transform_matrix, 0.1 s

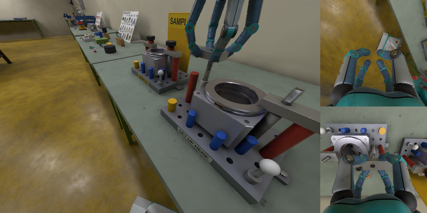R 393 1 981, 0 0 -100, 99 14 0, 34, tips 0 -24 122, 24 0 123, 0 23 122, -23 0 122. L 314 444 1109, 0 0 -100, 88 -47 0, 24, tips 0 19 123, 19 0 123, 0 -19 123, -19 0 124. Base. Camera 157 26 1034, 71 23 -66, 31 -95 0
right matrix: -0.144 0.990 0.002 0.393 0.990 0.144 -0.001 0.001 -0.001 0.001 -1.000 0.981; gripper: 0.034; thumb: 0.000 -0.024 0.122; index: 0.024 0.000 0.123; middle: 0.000 0.023 0.122; ring: -0.023 0.000 0.122
left matrix: 0.468 0.884 0.005 0.314 0.884 -0.468 0.001 0.444 0.003 0.004 -1.000 1.109; gripper: 0.024; thumb: 0.000 0.019 0.123; index: 0.019 0.000 0.123; middle: 0.000 -0.019 0.123; ring: -0.019 0.000 0.124
base: 0.000 0.000 0.000

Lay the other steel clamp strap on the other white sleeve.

right matrix: -0.144 0.990 0.002 0.394 0.990 0.144 -0.001 0.001 -0.001 0.002 -1.000 0.979; gripper: 0.019; thumb: 0.000 -0.010 0.116; index: 0.001 -0.001 0.112; middle: 0.002 0.001 0.111; ring: -0.002 -0.001 0.112
left matrix: 0.468 0.884 0.005 0.313 0.884 -0.468 0.001 0.444 0.003 0.004 -1.000 1.110; gripper: 0.025; ring: -0.019 0.000 0.123
